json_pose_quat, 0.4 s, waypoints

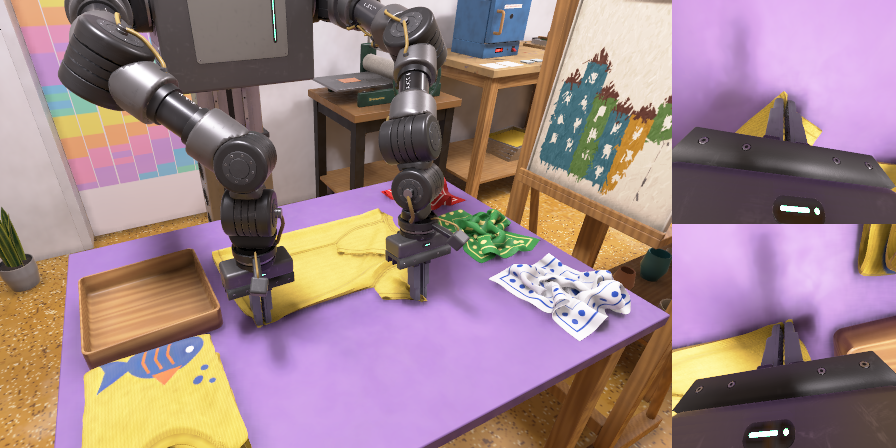R 595 -146 815, 0 -1 -100, -2 -100 1, 4. L 669 134 816, 18 0 -98, -1 -100 0, 4. Base. Camera 1140 -280 1335, -76 39 -52, 46 89 0
{"right": {"position": [0.595, -0.146, 0.815], "rotation": [0.003, 1.000, -0.008, 0.000], "gripper": 0.004}, "left": {"position": [0.669, 0.134, 0.816], "rotation": [0.002, 0.996, -0.004, 0.088], "gripper": 0.004}, "base": [0.000, 0.000, 0.000]}

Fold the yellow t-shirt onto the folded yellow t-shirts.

{"right": {"position": [0.596, -0.141, 0.811], "rotation": [-0.001, 1.000, -0.008, -0.001], "gripper": 0.006}, "left": {"position": [0.670, 0.133, 0.811], "rotation": [-0.002, 0.996, -0.004, 0.087], "gripper": 0.005}}
